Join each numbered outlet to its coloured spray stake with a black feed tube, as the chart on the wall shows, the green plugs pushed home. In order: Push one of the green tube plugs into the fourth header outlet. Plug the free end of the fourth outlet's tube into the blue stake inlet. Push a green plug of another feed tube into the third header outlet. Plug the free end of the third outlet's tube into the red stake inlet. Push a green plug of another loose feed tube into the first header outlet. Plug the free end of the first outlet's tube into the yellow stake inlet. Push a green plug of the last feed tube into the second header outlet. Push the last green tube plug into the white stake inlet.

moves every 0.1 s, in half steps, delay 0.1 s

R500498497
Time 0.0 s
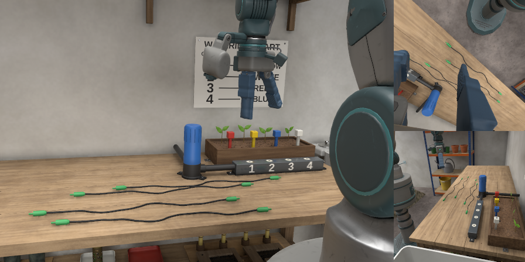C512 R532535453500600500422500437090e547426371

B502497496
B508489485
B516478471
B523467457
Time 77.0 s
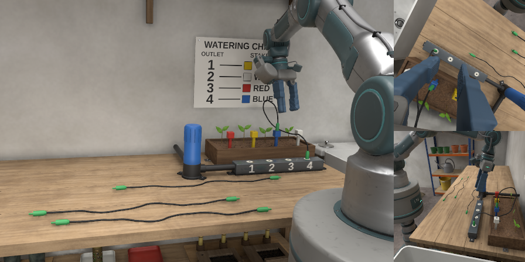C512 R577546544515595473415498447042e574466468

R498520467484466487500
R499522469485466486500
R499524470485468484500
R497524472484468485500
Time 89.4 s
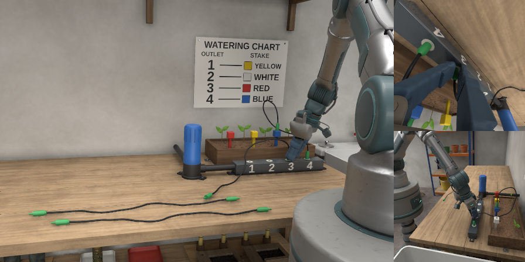C512 R586587544471594517435494424010e594461465

hold
hold
R500496497500500500512
hold
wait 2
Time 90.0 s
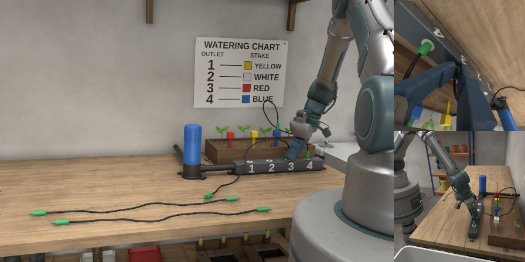C512 R586587544471594516435493424017e594461465

hold
hold
R503488495
R508470488
R509452474499504496500
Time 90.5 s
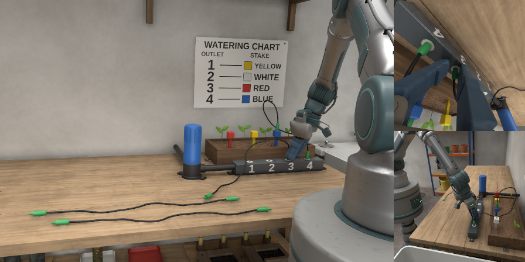C512 R586585544471594516435494424023e594459463

R504444459491512489500
R495448446485520484500
R485456440479524481500
R476464435477524481519
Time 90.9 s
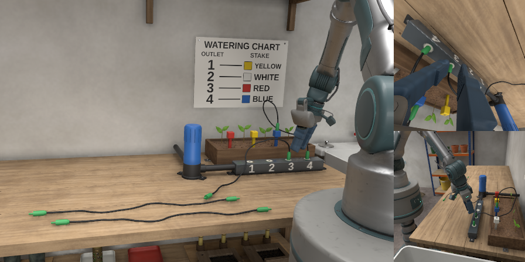C512 R587575535481597512427494432023e590448455

R470470434475526480500
R467474432474526481500
R465476433475526484500
R463476433474526485500
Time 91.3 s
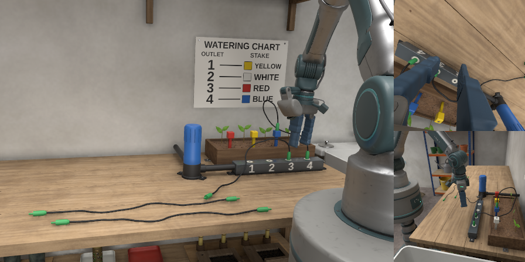C512 R581569521495600497415494448042e582443449

R460478430471526486500
R456482434471526487500
R452488438472526489500
R447492440471526492500
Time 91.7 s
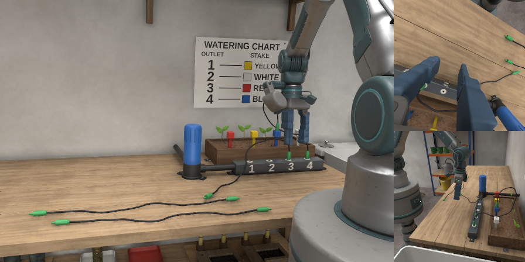C512 R572565508502598479406495467042e576442448

R441496444468526493500
R436502448468524495500
R433506455470524497500
R433510460470526498500
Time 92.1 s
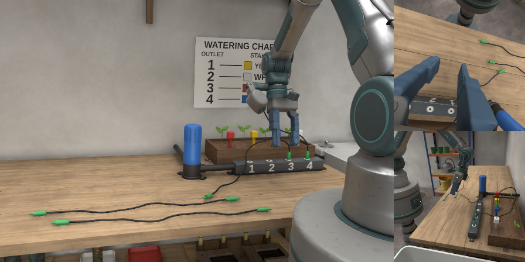C512 R560565497501591458401495486042e570447452

R433512463470526499500
R429514464470526501500
R430514464470526502500
R430514465470526506500
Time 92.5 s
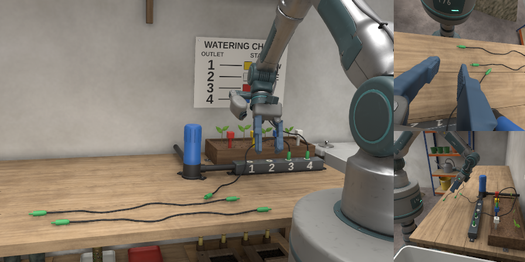C512 R545568489493580440400495506042e565455459

R429514466470528507500
R430514469471528508500
R430514468471526509500
R428514469473526510500
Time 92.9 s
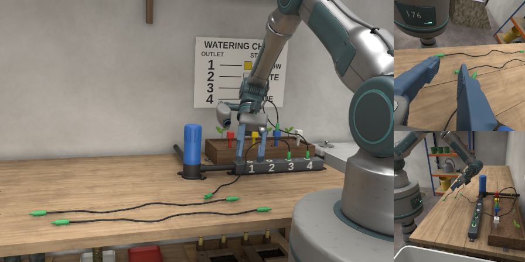C512 R530571483477564427404495526042e561464465

R429516471474526511500
R431522475472528513500
R435532480473528515500
R446536487475526516500
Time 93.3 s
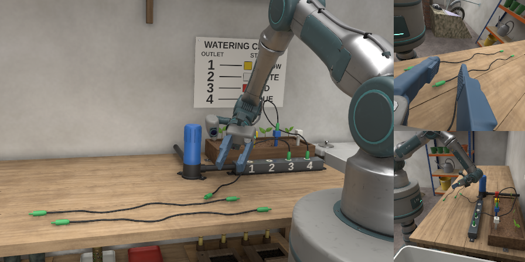C512 R515575477458547422411495545042e558474470

R459538495479522514500
R474538503486518510500
R487536507491512508500
R496524504
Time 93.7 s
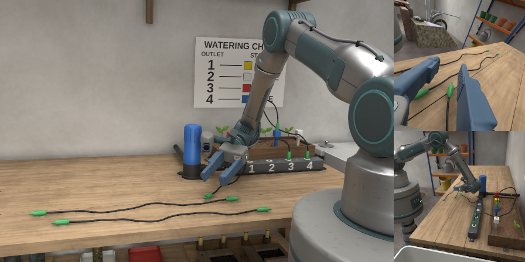C512 R507584477444532424418495558042e557486475

R500510502
hold
R500498498
hold
